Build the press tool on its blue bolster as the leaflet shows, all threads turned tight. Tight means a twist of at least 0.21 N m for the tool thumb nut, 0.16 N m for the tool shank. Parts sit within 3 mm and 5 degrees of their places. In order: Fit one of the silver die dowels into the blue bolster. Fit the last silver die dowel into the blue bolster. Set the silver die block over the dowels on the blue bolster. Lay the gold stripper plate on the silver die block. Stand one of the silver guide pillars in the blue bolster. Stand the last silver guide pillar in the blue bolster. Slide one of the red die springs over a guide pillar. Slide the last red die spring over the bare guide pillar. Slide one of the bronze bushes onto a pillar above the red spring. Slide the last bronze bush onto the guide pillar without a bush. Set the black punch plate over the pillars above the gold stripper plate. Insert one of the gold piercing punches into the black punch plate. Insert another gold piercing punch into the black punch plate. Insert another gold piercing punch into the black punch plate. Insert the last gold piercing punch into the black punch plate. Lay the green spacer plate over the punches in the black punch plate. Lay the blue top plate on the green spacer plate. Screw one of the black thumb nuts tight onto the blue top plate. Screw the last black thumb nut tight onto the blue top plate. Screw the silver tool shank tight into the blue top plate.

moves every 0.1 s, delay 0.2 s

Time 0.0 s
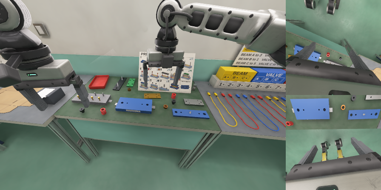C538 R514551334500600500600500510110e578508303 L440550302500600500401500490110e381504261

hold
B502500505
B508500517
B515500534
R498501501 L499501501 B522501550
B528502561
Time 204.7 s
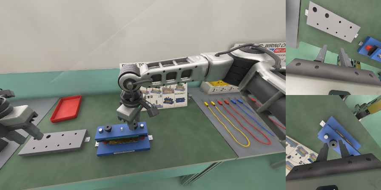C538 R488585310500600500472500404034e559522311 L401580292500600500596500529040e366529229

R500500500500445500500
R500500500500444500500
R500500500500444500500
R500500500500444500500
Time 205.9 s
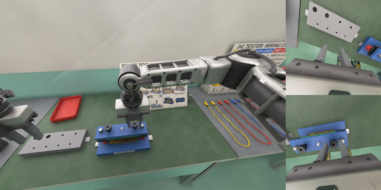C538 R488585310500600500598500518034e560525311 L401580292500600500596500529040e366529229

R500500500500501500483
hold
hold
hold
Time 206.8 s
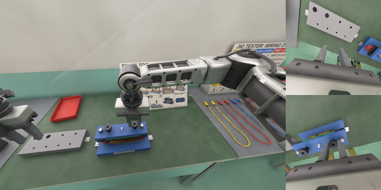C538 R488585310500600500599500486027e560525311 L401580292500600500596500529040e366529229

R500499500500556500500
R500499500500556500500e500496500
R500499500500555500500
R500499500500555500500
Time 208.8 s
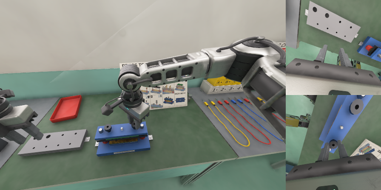C538 R488585310500600500427500568027e559518310 L401580292500600500596500529040e366529229

R500499500500514500500
R500499500500511500500
hold
hold
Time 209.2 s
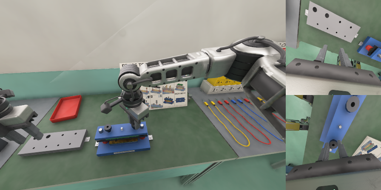C538 R488585310500600500436500577026e559518310 L401580292500600500596500529040e366529229

R500499500500508500500
R500499500500514500500
R500500500500511500500
hold
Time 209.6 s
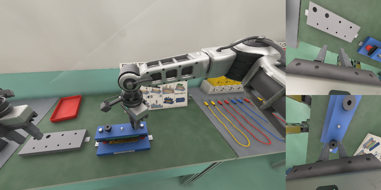C538 R488585310500600500446500584026e559518310 L401580292500600500596500529040e366529229

hold
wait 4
R500501500
hold
hold
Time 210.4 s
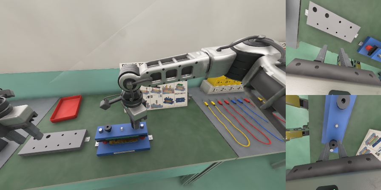C538 R488585310500600500448500586025e559518310 L401580292500600500596500529040e366529229

R500501500500508500500
R500501500500515500500
R500501500500513500500
hold
hold
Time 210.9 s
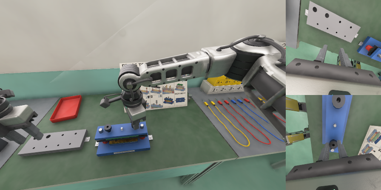C538 R488585310500600500460500592026e559518310 L401580292500600500596500529040e366529229

R501501500500501500514
hold
hold
R499500500500501500500
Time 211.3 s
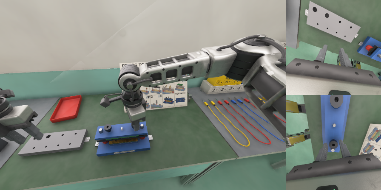C538 R488586310500600500461500592040e559518310 L401580292500600500596500529040e366529229

R499498500
R500489500
R500481500
R500483500
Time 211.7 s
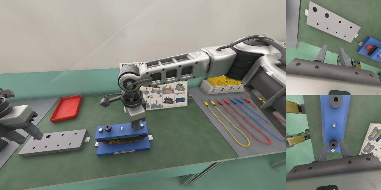C538 R488584310500600500461500592040e559517310 L401580292500600500596500529040e366529229

R500489500
R500495500
R500498500
hold
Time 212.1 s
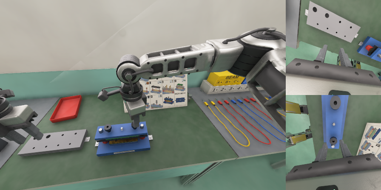C538 R488579310500600500462500592040e559514309 L401580292500600500596500529040e366529229

hold
R514501506501495498493
R529502514502489496500
R545503522503484495500
R555504526504480493500
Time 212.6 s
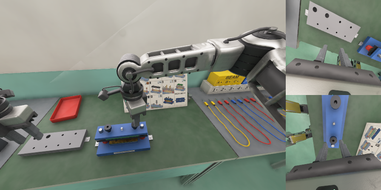C538 R492579312502600501457500590033e564514309 L401580292500600500596500529040e366529229

R559505528505478493500
R560505529506478493500e543499483
R560504529506478494500
R559503529507478494500
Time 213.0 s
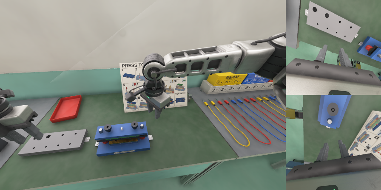C538 R515581323509599509433499574033e582515303 L401580292500600500596500529040e366529229

R558504530507478494500
R558504530507478495500
R558504530508478496500e537508468
R558504530509478497500e535508465
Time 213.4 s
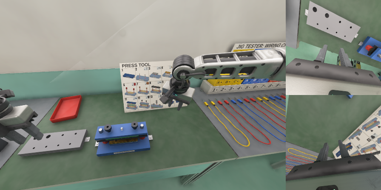C538 R540582336512597523413500548033e600518292 L401580292500600500596500529040e366529229

R556504531509477497500
R554505533509477498500
R550506538510476499500
R543508544510475499500
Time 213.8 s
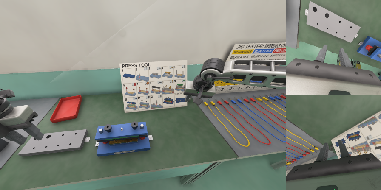C538 R564584349506593537402500517033e613523278 L401580292500600500596500529040e366529229

R527511552510475500500
R511514557510476501500
R499518553509480502500
R494520542507485502500
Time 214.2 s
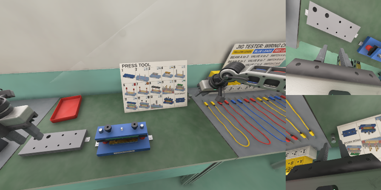C538 R580589369491587549402500482033e613527279 L401580292500600500596500529040e366529229

R494517525504491501500
R495513511502496501500e491505511
R496507504
hold
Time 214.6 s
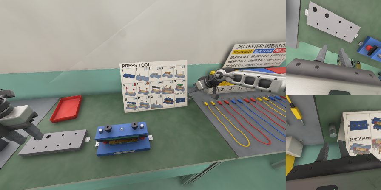C538 R579596383479582553407500463033e607532287 L401580292500600500596500529040e366529229

hold
hold
hold
hold
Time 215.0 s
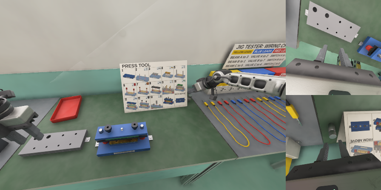C538 R579598384479582553407500463033e606532287 L401581292500600500596500529040e366529229

hold
R500509500
R499519499
R499525499
R500524500
R500517500
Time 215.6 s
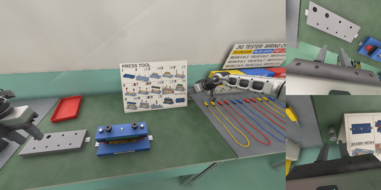C538 R578604384479582553407500463033e605535288 L401581292500600500596500529040e366529229

R499510500
hold
hold
R501500500
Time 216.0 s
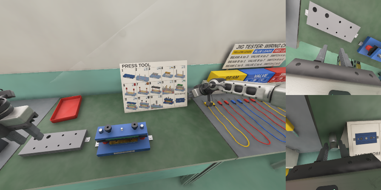C538 R578609384479582553407500463033e604537289 L401581292500600500596500529040e366529229

hold
R501500500500500500467
R500500500
hold
hold
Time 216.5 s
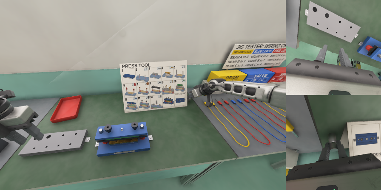C538 R578609384479582553407500463024e604537289 L401581292500600500596500529040e366529229

R500499499
R500495498
R501487495500501500500
R503474487500505500500
R504464477500508500500
R503457468500508500500
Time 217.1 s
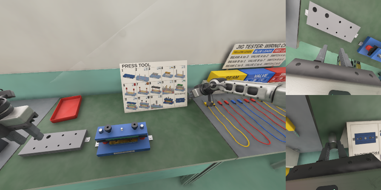C538 R579606382480582554407500464024e607534286 L401581292500600500596500529040e366529229

R498454463500507500500
R484458461500500500500
R468465461500492500500
R455474463499485500500
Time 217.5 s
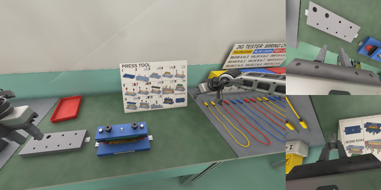C538 R577586366485582556404501473024e617527272 L401581292500600500596500529040e366529229

R447482465499480500500
R442487467500476501500e498493502
R440490468500475501500
R439490468500475500500
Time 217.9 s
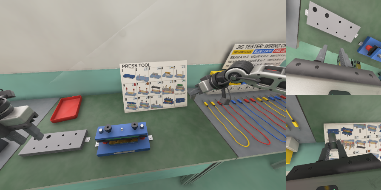C538 R559578353474582551412501453024e618525269 L401581292500600500596500529040e366529229

R440491468499474500500
R441492468500474500500
R441491469500474500500
R441491468500475500500e478488528
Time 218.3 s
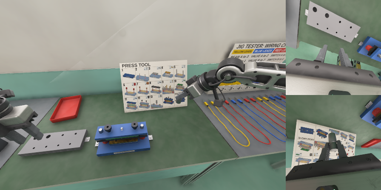C538 R534574340457582537435500424024e614522276 L401580292500600500596500529040e366529229

R442491468500475501500e474487529
R443491468500475501500
R443492468500475500500
R443494468500475500500
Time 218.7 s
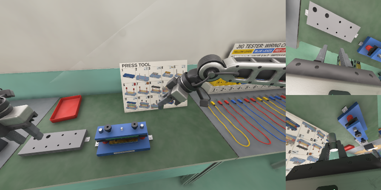C538 R509570326446582519467500406024e603517289 L401580292500600500596500529040e366529229

R446498469500476501500
R456509475500480501500e462504524
R469519482500486500500e469507518
R484518491500493500500e482508510
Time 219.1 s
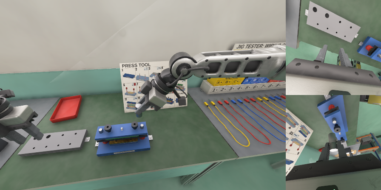C538 R484570312443582497505500400024e586517302 L401580292500600500596500529040e366529229

R495513497e493507504
R500506500500500501500e501503500
R500502500
hold
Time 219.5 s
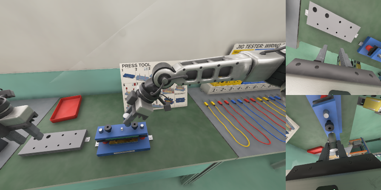C538 R479576309443582494512500401024e581520304 L401580292500600500596500529040e366529229

hold
hold
R493501499
R485504498
R483507497
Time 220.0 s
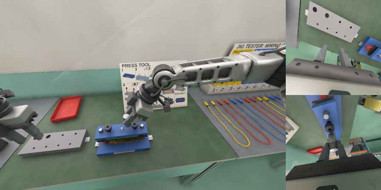C538 R478576309443582494512500401024e580519305 L401580292500600500596500529040e366529229

R487508498
R493505499
R498503500
R500503500
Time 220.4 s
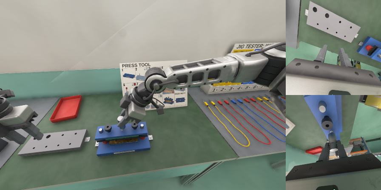C538 R473579308443582494512500401024e575520307 L401580292500600500596500529040e366529229

R501505500
R500506500
R500505500
hold
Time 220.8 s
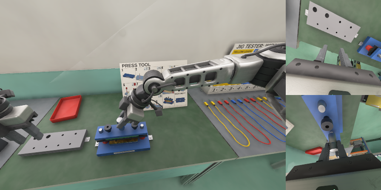C538 R473581308443582494512500401024e575522307 L401580292500600500596500529040e366529229

hold
R501501500500500500515
hold
hold
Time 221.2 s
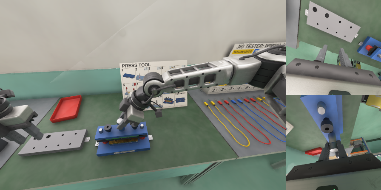C538 R473582308443582493512500401040e575522307 L401580292500600500596500529040e366529229

hold
R500497500
R500485500
R500473500500498499500
R500470499501489497500
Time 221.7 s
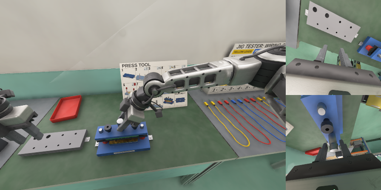C538 R473580308443582494512500401039e575521307 L401580292500600500596500529040e366529229

R500474498501480495500
R501484497501476495500
R501494496501476495500
R502500497503473494500
